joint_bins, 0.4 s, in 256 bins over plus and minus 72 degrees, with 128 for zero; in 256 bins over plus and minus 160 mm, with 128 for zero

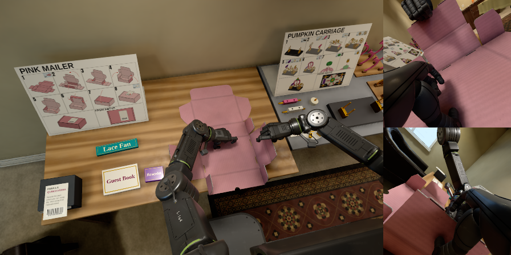R joints 24 43 -44 89 111 -57 -84, 433 -103 117, 2 41 -91, 3 91 41, 33, tips 13 7 91, 13 69 91, 5 37 62, -8 34 55, -18 33 50. L joints 41 11 -61 43 106 -58 -85, 479 13 10, -17 -29 -94, -8 96 -28, 31, tips 13 -9 91, 13 -69 91, 6 -37 63, -9 -33 55, -18 -33 50. Torso joints 809. Base. Camera 176 286 925, 41 -14 -90, -20 -98 6

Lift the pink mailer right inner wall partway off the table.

126 135 134 127 134 121 123 86 128 128 128 128 128 128 128 128 128 128 128 128 128 127 127 128 128 128 128 128 128 128 107 128 128 128 128 128 128 128 128 128 128 128 128 128 128 128 128 128 128 128
